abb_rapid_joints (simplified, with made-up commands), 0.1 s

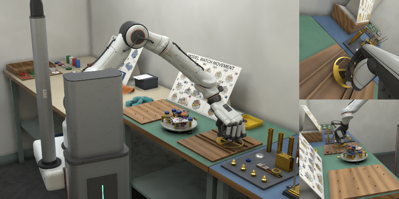R joints 91 35 96 -64 49 86, -56 -650 25, 1 0 -100, -89 -47 -1, 4, tips 24 47 155, 26 83 156, 9 62 101, -14 57 89, -30 56 81. Torso joints 519. Base. Camera -1591 372 872, 87 -36 -34, -38 -92 0
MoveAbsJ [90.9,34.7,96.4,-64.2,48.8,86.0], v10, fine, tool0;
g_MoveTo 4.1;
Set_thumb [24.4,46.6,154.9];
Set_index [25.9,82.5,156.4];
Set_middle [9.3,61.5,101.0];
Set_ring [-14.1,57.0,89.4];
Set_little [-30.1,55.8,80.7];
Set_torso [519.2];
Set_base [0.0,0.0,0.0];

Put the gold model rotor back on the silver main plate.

MoveAbsJ [90.9,34.5,96.4,-64.1,48.9,85.8], v20, fine, tool0;
g_MoveTo 0.0;
Set_thumb [25.4,52.6,151.9];
Set_index [26.9,76.5,154.4];
Set_middle [9.3,61.5,97.0];
Set_ring [-14.1,58.1,86.5];
Set_little [-30.1,56.8,77.7];
